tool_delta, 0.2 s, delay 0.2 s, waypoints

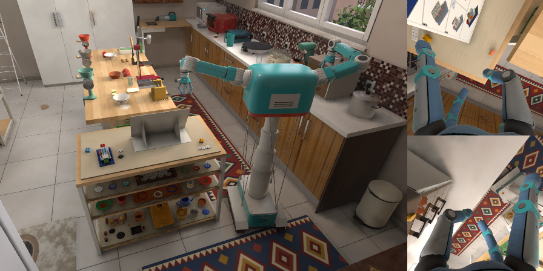R 1006 752 2087, 0 100 1, -98 0 -18, 18, tips 0 -15 123, 95 0 110, 0 16 123, -96 0 108. L -110 914 1942, 3 99 -14, -100 4 3, 42, tips 0 28 123, 91 0 113, 0 -28 123, -94 0 110. Base. Camera 1202, 2 56 83, 100 -4 0

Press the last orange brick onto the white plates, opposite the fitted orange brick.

R500502499500500500501t500499499i502500498m500499499r500500500 L493511537500501501499t500499499i503500497m500500500r497500498 B500500500
